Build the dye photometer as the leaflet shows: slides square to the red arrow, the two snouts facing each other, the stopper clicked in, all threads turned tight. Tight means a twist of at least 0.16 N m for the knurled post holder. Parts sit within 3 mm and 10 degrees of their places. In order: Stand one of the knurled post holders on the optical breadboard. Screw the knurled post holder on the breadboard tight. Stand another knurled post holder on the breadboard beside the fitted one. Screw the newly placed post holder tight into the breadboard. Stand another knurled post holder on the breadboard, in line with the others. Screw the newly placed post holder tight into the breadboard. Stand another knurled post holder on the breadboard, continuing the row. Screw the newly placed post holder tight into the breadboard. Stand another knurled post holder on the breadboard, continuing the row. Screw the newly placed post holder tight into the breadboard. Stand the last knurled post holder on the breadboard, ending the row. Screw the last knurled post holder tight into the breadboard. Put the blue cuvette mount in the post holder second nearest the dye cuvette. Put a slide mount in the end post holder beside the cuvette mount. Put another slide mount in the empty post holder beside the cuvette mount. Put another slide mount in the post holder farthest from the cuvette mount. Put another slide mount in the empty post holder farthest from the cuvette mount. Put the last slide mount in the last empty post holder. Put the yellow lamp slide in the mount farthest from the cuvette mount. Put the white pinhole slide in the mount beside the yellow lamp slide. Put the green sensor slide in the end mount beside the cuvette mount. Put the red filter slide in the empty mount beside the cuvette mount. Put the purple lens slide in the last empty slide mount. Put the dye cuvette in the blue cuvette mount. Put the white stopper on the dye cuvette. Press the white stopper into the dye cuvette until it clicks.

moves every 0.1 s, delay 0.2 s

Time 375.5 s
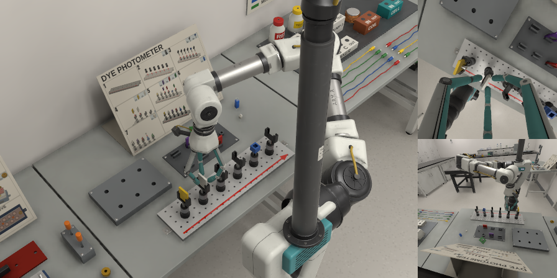C548 R496820495497600495574505567029t500479699i517511699m483510700e577733537

R500493499
R500481499
R499476499
R499480498
hold
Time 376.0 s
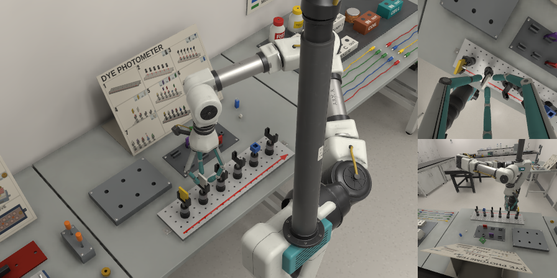C548 R496817495498600495574505567029t500479699i518511699m482510700e578732536

hold
hold
hold
R500497498e502505502
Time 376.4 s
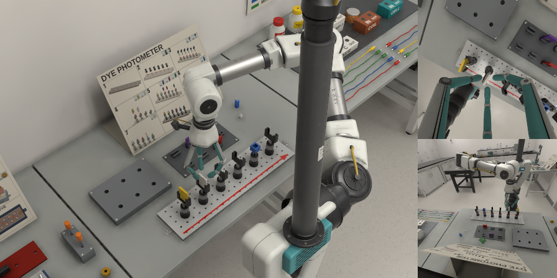C548 R496813495497600495574505567029t500479699i518511699m482510700e578731536

R500491498e503511505
R500481498501500500500e503512506
R501471498e502509505
R501465499e502505503
R500462499e501501502
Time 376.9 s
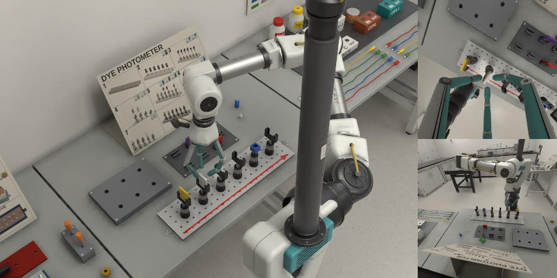C548 R496809495497600495573505568029t500479699i518511699m482510700e578733537

R500466499e501497500
R500472499e501495500
R500476499e501494499
R500478499e501495499
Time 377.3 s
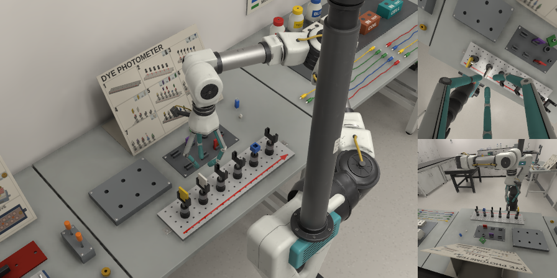C548 R496798495497600495574505568029t500479699i518511699m482510700e577732537

R500481499e501497499
R499480498e501498499
R499481499e501498499
R499486499500500500500e500506500
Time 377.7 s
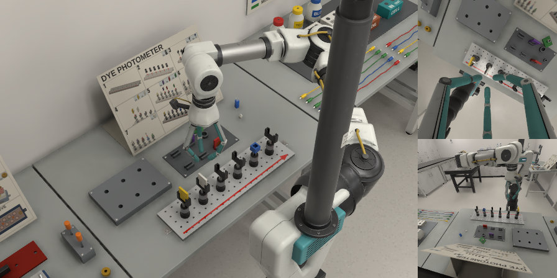C548 R496792495497600495574505568029t500479699i518511699m482510700e577731537

Re499509500
hold
hold
R500498498500500500500
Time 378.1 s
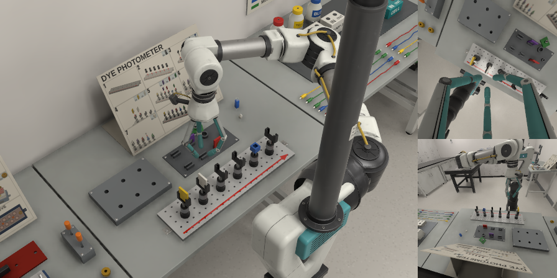C548 R496789495498600495574505568029t500479699i518511699m482510700e576732537

hold
hold
R498510517500506499500i500499500m501499500
R496522537500511498500t500502499i497498499m503498499
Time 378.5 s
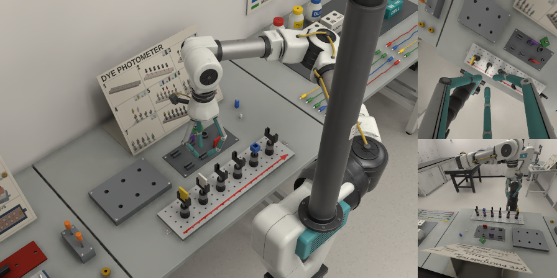C548 R496788495498600495574505568029t500479699i518511699m482510700e576733537

R494532553500516497500t500507498i492495497m509495497
R494536560499518497500t500501500i499500500m502499500
R494537561500518498500t500504500i495497499m505497499
R494537561500519498500t500497502i503502502m495503502
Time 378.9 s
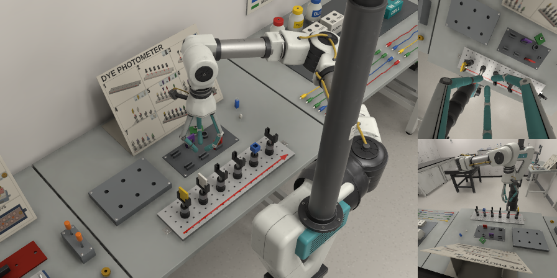C548 R495797509500600494582504557018t500483698i513508697m488507698e579737537

R494537561501518498500t500498501
R493537561501519497500m495503501
R493536561501518497500
R493536561501519497500
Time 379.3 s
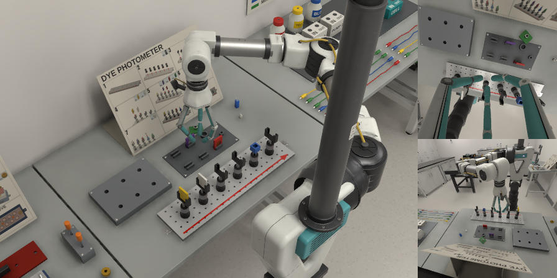C548 R492809528501600493592501539025t500481700i516509699m484509700e580742537

R493537561501518498500
R494537561502519498500i501500500
R494537561502519498500
R493536561502518497500
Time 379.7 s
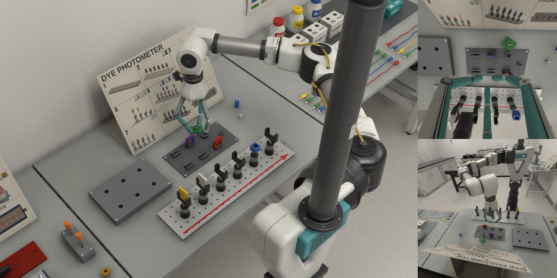C548 R490821548503600493598498519026t500481700i516509699m483510699e576746537

R493536561502518497500
R493534558502517497500
R496524542502513498500
hold
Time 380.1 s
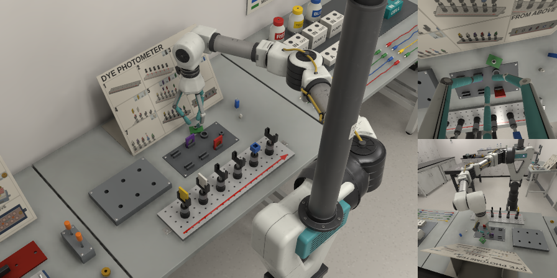C548 R488832568505600492600495499026t500481700i517509699m483510699e564751534

R500504507
hold
hold
hold
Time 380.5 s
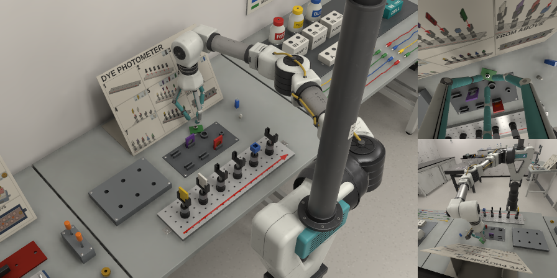C548 R488836574506600493600494493026t500481700i517509699m483510699e560752533

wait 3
R500497498
hold
hold
R500498498
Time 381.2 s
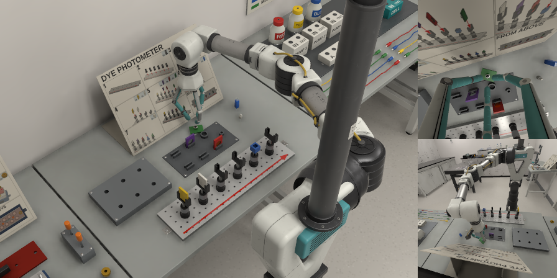C548 R487836574506600493600494493026t500481700i517509699m483510699e560752533

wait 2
R501508497501501502500
R502517495502501503500
R503523495503501502500
R503522496
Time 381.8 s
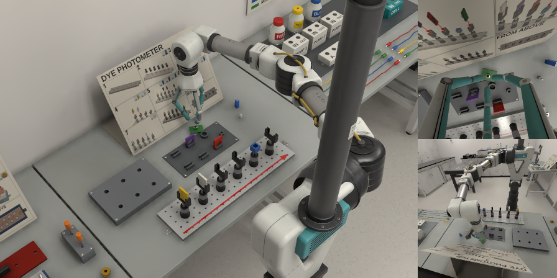C548 R487838574504600494600495492026t500481700i517509699m483510699e561753533

R501520496
R501517497501500501500
R501512498
hold
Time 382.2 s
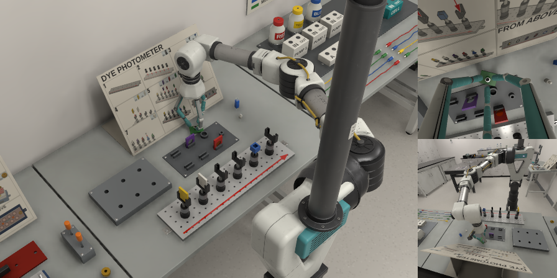C548 R488845573503600496600496492026t500481700i517509699m483510699e563756533

hold
hold
hold
Rt500505500i496498500m504498500
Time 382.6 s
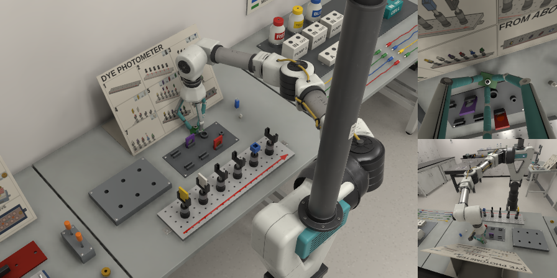C548 R488847573503600496600497492026t500481700i517509699m483510699e564757533

hold
Rt500505500i496498500m501500500
Rt500505500i496498500m499501500
Rt500505500i496498500
Rt500501500i496498500
